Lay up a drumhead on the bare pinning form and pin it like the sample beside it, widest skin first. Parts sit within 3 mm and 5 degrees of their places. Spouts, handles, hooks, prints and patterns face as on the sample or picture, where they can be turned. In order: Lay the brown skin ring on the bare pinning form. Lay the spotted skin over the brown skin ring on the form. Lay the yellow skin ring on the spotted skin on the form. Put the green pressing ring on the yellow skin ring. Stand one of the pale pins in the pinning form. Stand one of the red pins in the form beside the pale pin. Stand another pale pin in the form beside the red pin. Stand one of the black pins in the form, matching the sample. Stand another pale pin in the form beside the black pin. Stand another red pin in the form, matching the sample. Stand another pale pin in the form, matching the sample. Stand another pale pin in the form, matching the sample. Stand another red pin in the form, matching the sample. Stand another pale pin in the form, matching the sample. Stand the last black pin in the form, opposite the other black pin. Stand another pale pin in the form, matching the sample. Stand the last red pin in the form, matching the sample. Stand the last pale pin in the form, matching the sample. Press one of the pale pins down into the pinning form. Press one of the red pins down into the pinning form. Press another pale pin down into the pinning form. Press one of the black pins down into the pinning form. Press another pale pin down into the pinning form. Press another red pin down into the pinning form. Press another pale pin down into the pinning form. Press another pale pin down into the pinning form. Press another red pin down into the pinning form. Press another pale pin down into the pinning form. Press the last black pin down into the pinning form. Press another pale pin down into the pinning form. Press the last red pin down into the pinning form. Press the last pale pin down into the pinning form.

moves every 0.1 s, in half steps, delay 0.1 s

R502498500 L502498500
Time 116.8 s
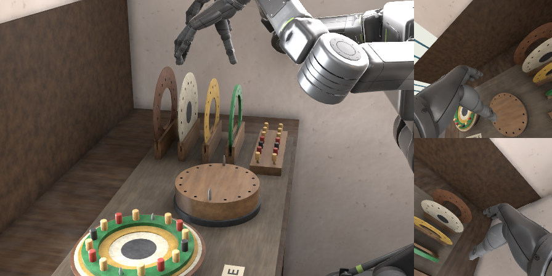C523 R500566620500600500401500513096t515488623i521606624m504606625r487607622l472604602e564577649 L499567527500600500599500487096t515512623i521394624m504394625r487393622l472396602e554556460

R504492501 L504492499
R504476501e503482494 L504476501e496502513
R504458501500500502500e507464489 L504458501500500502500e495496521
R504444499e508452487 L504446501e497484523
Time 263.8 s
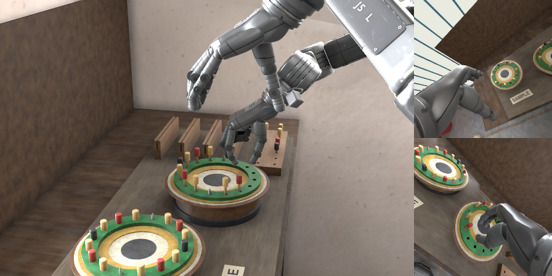C523 R521616505497600500400497504025t515527625i524567626m506568625r490540564l479539558e574581582 L510557420500600500598500479096t515512623i521394624m504394625r487393622l472396602e570549358

R548512629t500499500r500500502l500500501e596480608
R548514629e607470604
R550516630e617456599
R548516631e623446588
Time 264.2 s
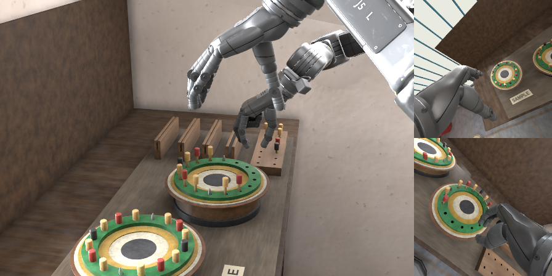C523 R530619531497600500400497504026t515526624i524567626m506568625r490540566l478539559e595575604 L510557420500600500598500479096t515512623i521394624m504394625r487393622l472396602e570549358

R549516633e629434575
R548514631
R549516633
R547516633
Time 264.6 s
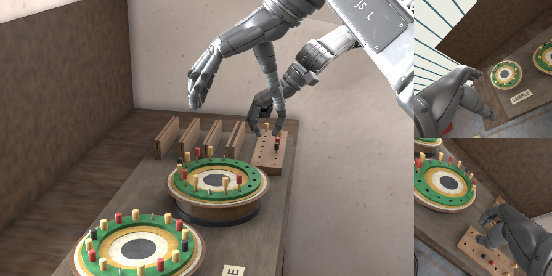C523 R540622558497600500400497504026t515526624i524567626m506568625r490540566l478539559e621560617 L510557421500600500598500479096t515512623i521394624m504394625r487393622l472396602e570549358

R546516631
R546516627
R542520617
R533528594
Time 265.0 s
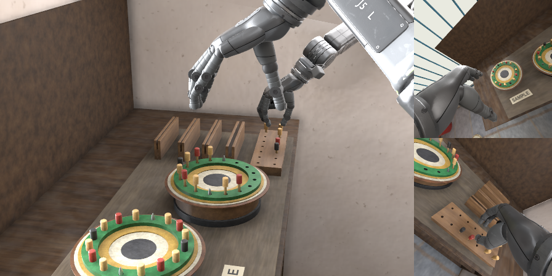C523 R549626585497600500400497504026t515526624i524567626m506568625r490540566l478539559e640545619 L511557421500600500598500479096t515512623i521394624m504394625r487393622l472396602e570549358

R523534567
R514532542
R507524523
R503512510
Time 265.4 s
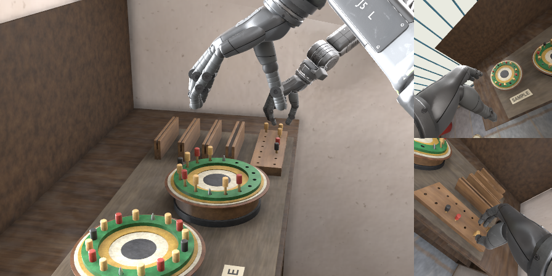C523 R554633598497600500400497504026t515526624i524567626m506568625r490540566l478539559e642542619 L511557421500600500598500479096t515512623i521394624m504394625r487393622l472396602e570549358

hold
hold
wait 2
R496498499
R495500497
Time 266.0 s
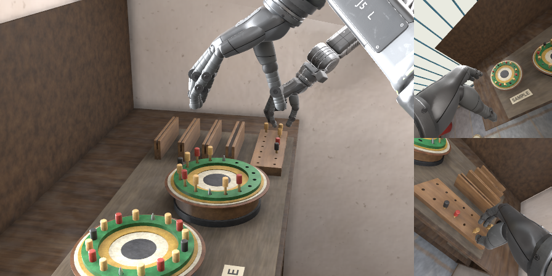C523 R554634599497600500400497504026t515526624i524567626m506568625r490540566l478539559e642543619 L511557421500600500598500479096t515512623i521394624m504394625r487393622l472396602e570549358

hold
R498498498
hold
hold
R500514500t500502500i499497500m500499500
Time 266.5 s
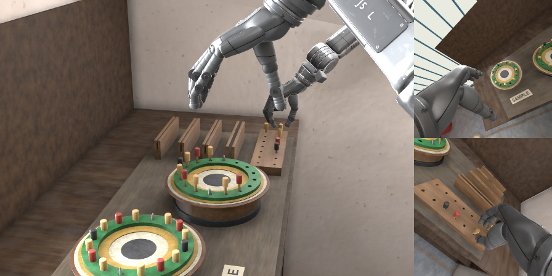C523 R554634599497600500400497504026t515526624i524567626m506568625r490540566l478539559e642543619 L511557421500600500598500479096t515512623i521394624m504394625r487393622l472396602e570549358

R500528500t500506500i499494500m500495500
R500528500
R500516500t500505500i500494500m500495500
R500506500t500505500i500494500m500495500
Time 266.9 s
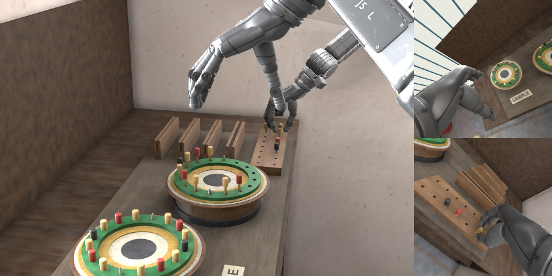C523 R554638599497600500400497504016t515531625i523561626m506563625r490540566l478539559e640545619 L510557421500600500598500479096t515512623i521394624m504394625r487393622l472396602e570549358

Rt500505500i500494500m500495500
Rt500505500i500494500m500495500
Rt500505500i500494500m500495500
Rt500501500i500496500m500499500
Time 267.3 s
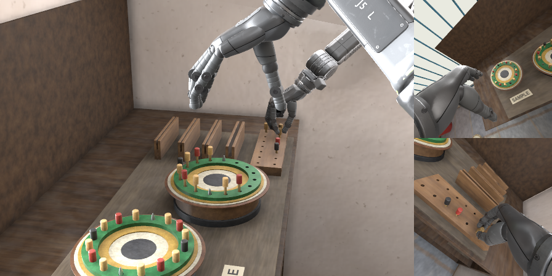C523 R554639599497600500400497504006t515535625i524555626m506558626r490540566l478539559e640546619 L511557421500600500598500479096t515512623i521394624m504394625r487393622l472396602e570549358

Rt501505498i499498499m500499499r500500499l501500499
Rr500500497l501500497
R500498500t501508498i500497499m500496499
R500488500i500495499m500495499r500500497
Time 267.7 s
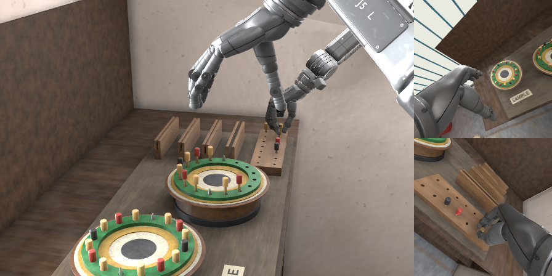C523 R554639599497600500400497504005t515536624i524555626m506558626r490540563l479539557e640546619 L510557421500600500598500479096t515512623i521394624m504394625r487393622l472396602e570549358

R500474498r500501498l500501498
R500454498
R497438494
R491432475
